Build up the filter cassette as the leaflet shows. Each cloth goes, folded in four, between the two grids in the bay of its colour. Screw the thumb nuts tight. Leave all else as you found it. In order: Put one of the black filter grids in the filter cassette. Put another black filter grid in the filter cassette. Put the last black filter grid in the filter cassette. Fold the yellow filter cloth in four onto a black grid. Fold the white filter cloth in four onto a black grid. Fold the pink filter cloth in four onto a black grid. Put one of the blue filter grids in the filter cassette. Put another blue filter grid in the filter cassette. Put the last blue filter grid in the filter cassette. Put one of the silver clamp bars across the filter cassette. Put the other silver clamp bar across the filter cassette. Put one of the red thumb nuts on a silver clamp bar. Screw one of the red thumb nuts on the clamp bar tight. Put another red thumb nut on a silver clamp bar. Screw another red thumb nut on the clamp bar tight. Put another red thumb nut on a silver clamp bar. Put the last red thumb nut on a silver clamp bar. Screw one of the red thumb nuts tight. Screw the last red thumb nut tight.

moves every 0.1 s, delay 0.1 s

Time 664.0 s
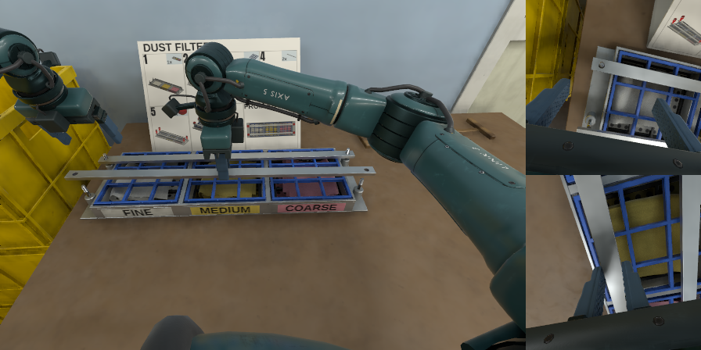C543 R483590355500600500498500600022e553548332 L409581371499594534600500503100e392532279 E483543

R500501500 L501500490
R499503500 L500500482
R499504501 L500499476
R499505500 L501499472
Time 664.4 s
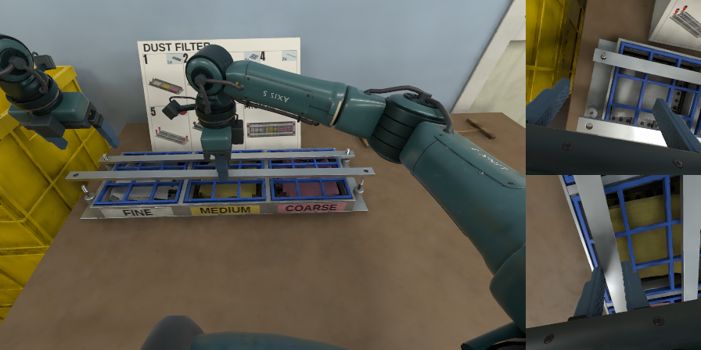C543 R482591356500600500498500600022e553549332 L409580365499594534600500503100e387531274 E483543

R500505500 L501500471
R500505500 L501501471
R500504500 L501500473
R500503500 L501500479
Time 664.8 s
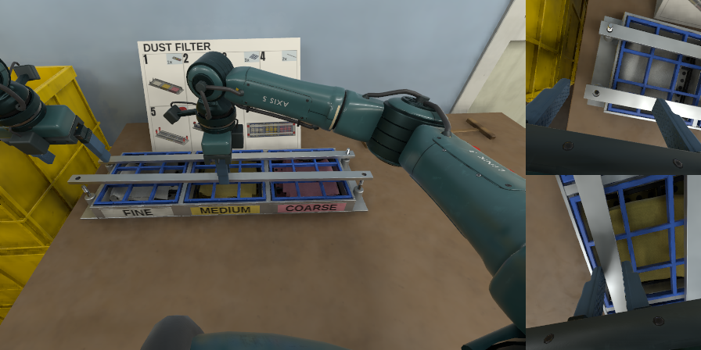C543 R482593356500600500498500600022e553550332 L409581353499594534600500503100e380531265 E483543

R500502500 L500499487
L500500494
hold
hold
